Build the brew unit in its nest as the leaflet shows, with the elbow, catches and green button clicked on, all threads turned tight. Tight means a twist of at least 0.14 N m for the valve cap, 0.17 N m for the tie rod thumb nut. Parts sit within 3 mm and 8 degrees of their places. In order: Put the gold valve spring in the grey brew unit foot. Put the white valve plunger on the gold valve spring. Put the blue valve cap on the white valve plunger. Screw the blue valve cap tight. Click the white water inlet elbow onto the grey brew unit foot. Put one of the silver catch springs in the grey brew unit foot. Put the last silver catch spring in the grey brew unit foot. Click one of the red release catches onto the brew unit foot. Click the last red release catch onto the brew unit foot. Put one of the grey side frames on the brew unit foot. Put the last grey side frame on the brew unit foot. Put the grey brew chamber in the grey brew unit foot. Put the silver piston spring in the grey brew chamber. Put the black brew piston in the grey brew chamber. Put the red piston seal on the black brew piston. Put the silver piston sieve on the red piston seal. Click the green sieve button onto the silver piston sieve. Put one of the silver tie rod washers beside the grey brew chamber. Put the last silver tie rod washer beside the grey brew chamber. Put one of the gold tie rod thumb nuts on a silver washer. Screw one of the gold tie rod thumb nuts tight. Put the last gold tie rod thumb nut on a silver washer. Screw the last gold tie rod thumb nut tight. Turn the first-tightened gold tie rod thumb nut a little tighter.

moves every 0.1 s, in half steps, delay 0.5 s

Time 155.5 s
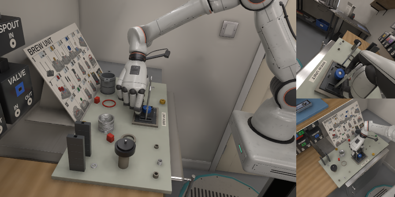C530 R507614417510599495487496401000t524552653i526579656m510563589r486560580l469560572e585500426

hold
Rt504519491i504480489r500501500
Rt501507498i501493497
Rt500499500i500500499r500499500
Ri500501499r500499500
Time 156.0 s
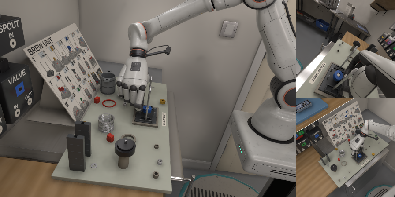C530 R507611417510599495487496401000t524552653i526580656m510563589r486560580l469560572e586499426

Rt500498499i500501499
Rt500498499i500501499
Rt500497500i499503500
Rt500497500
Ri499503500m500500502r500500501l500499501
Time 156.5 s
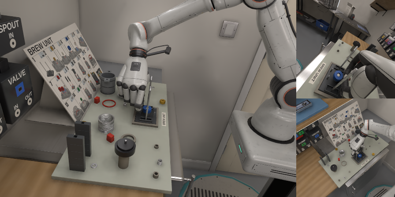C530 R507611417510599495487496401001t523550654i526581657m510563589r486560580l469560572e586499426

Rt501500500i500503500m500499508r500500505l501497504
Rt501501501m500497510r500499505l501496506
Rt501501501i500501500m499498510r500498510l501498507
Rm499500508
Rr500499506l501500503
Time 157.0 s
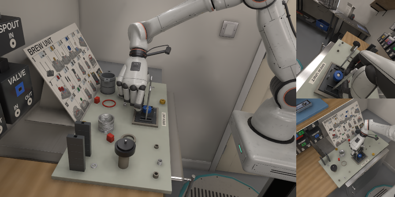C530 R507611417510599495487496401007t523546654i525585657m510563589r486559580l469560572e586499426

Rr500500503l501500502
Rm500500502r500500502l500500502
Rm500500502r500500502l500500503
R502498502
R498492502
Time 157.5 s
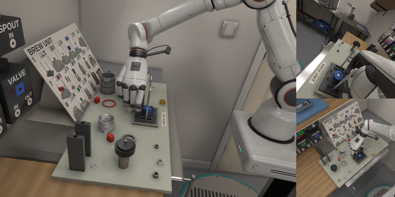C530 R507611417510599495487496401006t524547654i525587657m509561603r486557591l469556581e586499426

R496486502
R498488502
hold
hold
hold
Rt500505500i500495500
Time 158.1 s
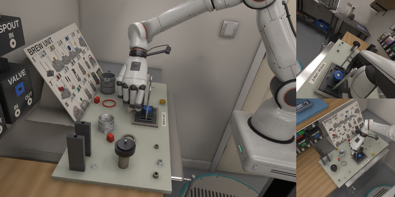C530 R507610417510599495487496401006t524547654i525587657m509561605r486557594l469556584e586499426

hold
Ri500495500
Rt500503500i501495500
Ri501495500
Rt500503500i501494500
Rt500503500i500494500
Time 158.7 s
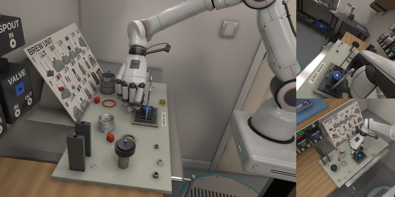C530 R506609417510599495487496401001t524550654i525584657m509561605r486557594l469556584e586499426

Rt500504500i500495500
Rt500504500
Rt500504500
R502502500t500502498i501495497m500501500r500500499
R502508500t501505497i502492496m500499495r500500496l501501496
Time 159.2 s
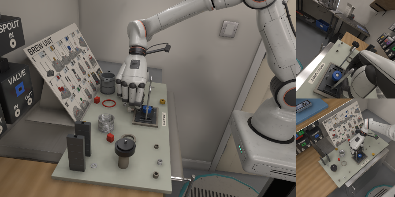C530 R506609417510599495487496401000t524554655i526577657m509561605r486557594l469556584e586499426

R502514500t501501499i501496498
R502514500m500500495r500500496
R502514500m500500496r500500496l500500497
R502514500t500502499i500498499m500501497r499501496l500500497
R502516500m500501497
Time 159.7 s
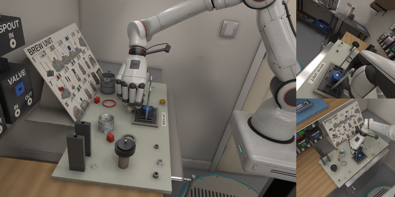C530 R506610417510599495487496401000t524557654i527574657m509561604r486557593l470556583e586499426

R502514500t500501499i501499499r499502498
R502512502t500506497i501495497m500501500r500501500l501500500
R502512502t502517491i503485490r500501500
Rt504526485i505475483m500500498r500501498l500501499
Rt505528484i506473482m500500496r500501496l500501497
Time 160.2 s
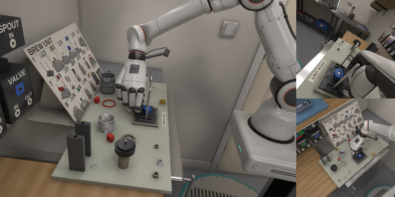C530 R506614417510599495487496401000t525557654i527573656m509562597r486557586l470557578e584501426

Ri506474482m500500496
R502510502t505526485m500500496r500501496l500501497
R502514502m500501497l500501497
R502518502m500501497r499502498
R502520502m500501498r499502498
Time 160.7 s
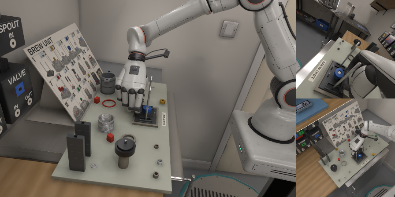C530 R506615417510599495487496401000t524559652i527572655m509562595r486559584l469558576e584501427

R502522502i506476484
hold
hold
R502524502
R502528502
R502530502
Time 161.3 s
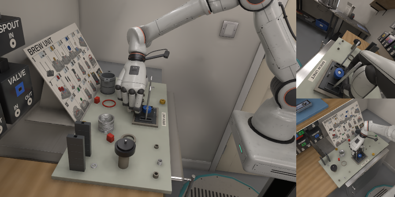C530 R506615417510599494487496401000t524559652i527572654m509564589r485561579l469559572e584501427

R502532502
R502534502
Ri505476484
hold
hold
R504512502
R504492502
R504474502
R502458500i505475483
R502468500
R502488500
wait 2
